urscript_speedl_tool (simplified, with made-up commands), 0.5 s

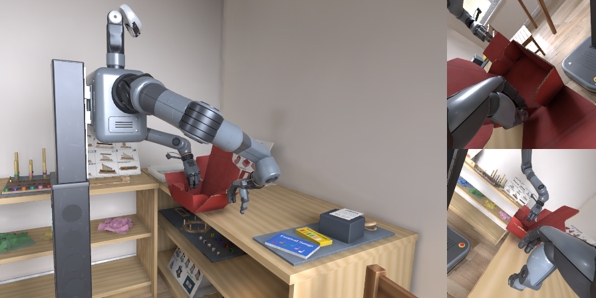R 64 358 1107, -13 97 22, -50 -26 83, 58, tips 17 9 124, 27 84 125, 6 84 124, -13 40 67. L -150 398 1507, 8 97 21, -52 -14 84, 0, tips 17 -40 123, 24 -53 125, 6 -54 124, -14 -43 57. Base. Camera 1216, 0 13 99, 100 -3 0

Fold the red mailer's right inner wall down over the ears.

right: speedl(in_tool([0.000, 0.002, 0.014, -0.03, 0.01, 0.00]), a=5)
right: rq_move(100)
right: set_thumb([0.000, 0.000, 0.000])
right: set_index([0.000, 0.000, 0.000])
right: set_middle([0.000, 0.000, 0.000])
right: set_ring([0.000, 0.000, 0.000])
left: speedl(in_tool([0.000, 0.000, 0.000, 0.00, 0.00, 0.00]), a=5)
left: rq_move(255)
left: set_thumb([0.000, 0.000, 0.000])
left: set_index([0.000, 0.000, 0.000])
left: set_middle([0.000, 0.000, 0.000])
left: set_ring([0.000, 0.000, 0.000])
set_base([0.000, 0.000, 0.000])
